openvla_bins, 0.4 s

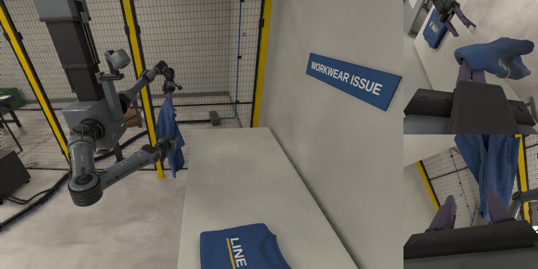R -180 27 1158, 11 -26 96, -99 -11 8, 56. L -212 -214 1271, 5 96 -27, -49 25 83, 6. Base. Camera 1713, -5 -87 -49

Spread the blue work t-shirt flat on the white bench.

119 111 133 147 94 96 141 128 127 130 130 173 153 5 128 128 128
